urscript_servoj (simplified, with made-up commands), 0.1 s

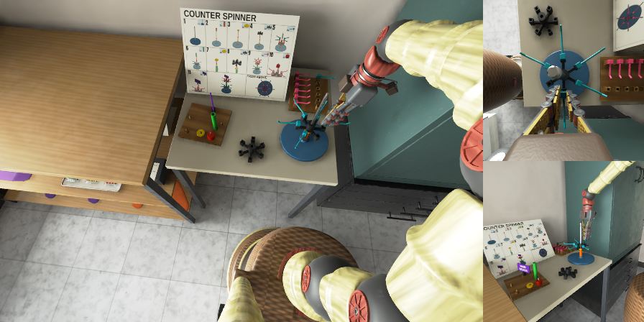R joints 2 -6 34 93 11 63 -105, 515 28 146, -5 17 -98, 99 14 -3, 13. Torso joints 5. Base. Camera 34 206 734, 41 10 -91, 24 -97 0
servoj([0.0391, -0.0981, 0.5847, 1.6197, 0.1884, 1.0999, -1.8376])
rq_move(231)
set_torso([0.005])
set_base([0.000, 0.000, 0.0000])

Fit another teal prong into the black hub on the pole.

servoj([0.0329, -0.0988, 0.5856, 1.6212, 0.1787, 1.0952, -1.8271])
rq_move(255)
